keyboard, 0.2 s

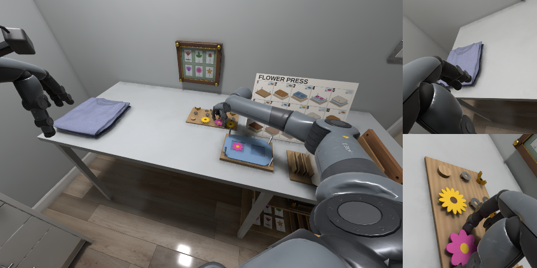R 98 526 667, 0 100 2, -58 -2 81, 34, tips 17 7 123, 26 72 125, 6 44 69, -13 41 61. L -317 196 272, 0 100 0, 37 0 -93, 96, tips 17 13 122, 29 -106 123, 6 -107 125, -18 -107 121. Base. Head -22 43. Camera 551, 0 69 73, 100 0 0

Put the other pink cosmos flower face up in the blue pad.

R> d2 r17 s2 q1 x15
